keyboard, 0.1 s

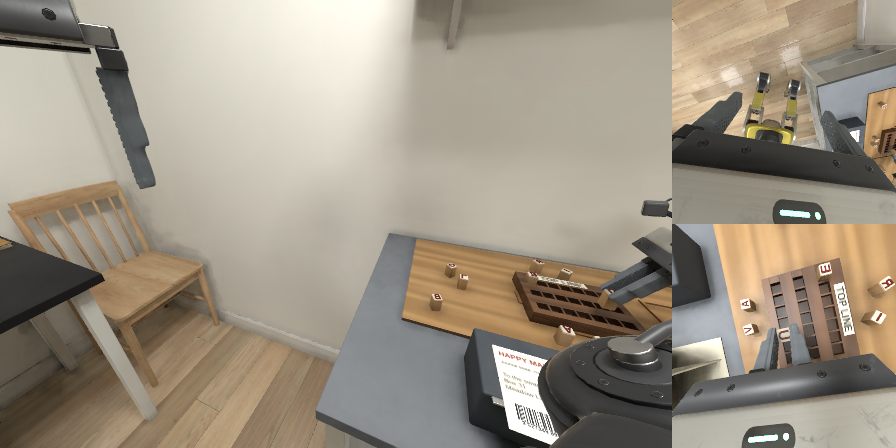R 505 298 339, -46 87 19, 38 0 93, 17. L -191 41 141, 0 100 0, 78 0 62, 110. Base. Camera 397, 0 43 90, 100 0 0

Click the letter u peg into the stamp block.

R> f1 x8
